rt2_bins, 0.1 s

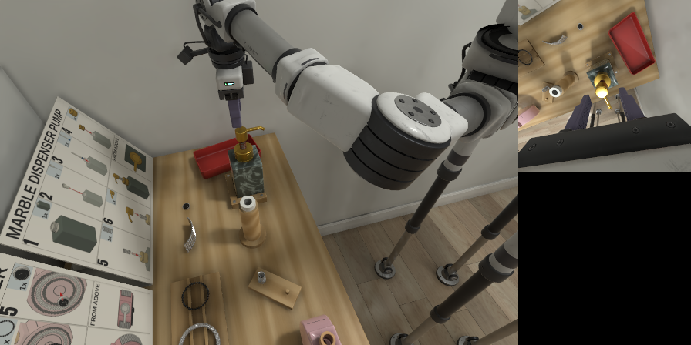R 728 -14 256, -1 1 -100, 15 -99 -1, 50. Base. Camera 604 512 644, 11 -67 -74, -99 -10 -6

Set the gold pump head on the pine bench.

0 126 130 119 128 128 128 138 128 128 128
